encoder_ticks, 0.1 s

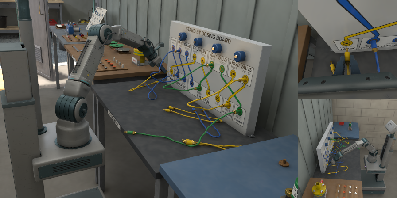R joints -43 36 -18 76 -19 36 47, 703 309 105, 65 -3 -76, -5 -100 0, 14. Torso joints 331. Base. Camera -189 -1175 604, 44 82 -37, 89 -46 4
1555,2461,1846,2918,1828,2456,2587,14,331,0,0,2048

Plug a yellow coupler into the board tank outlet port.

1576,2484,1855,2876,1834,2463,2567,0,331,0,0,2048
